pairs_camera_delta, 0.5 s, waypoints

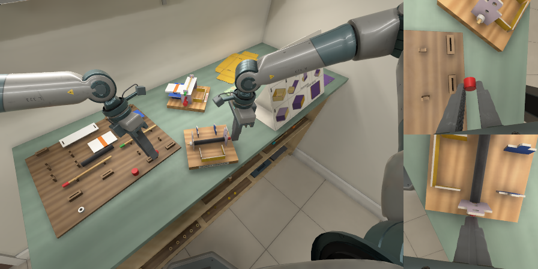R 127 9 695, 0 65 76, -17 -75 64, 0. L -169 64 610, 33 71 62, 73 23 -65, 20. Base. Camera 576, 0 -65 -76

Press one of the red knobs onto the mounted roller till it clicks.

R: position x=+0 y=+0 z=+0 rotation rx=+0.1 ry=+0.1 rz=-0.1 | L: position x=+74 y=-37 z=+37 rotation rx=+30.7 ry=+33.1 rz=+7.5 grip=-20 | base forward=+0 left=+0 turn_left=+0.0
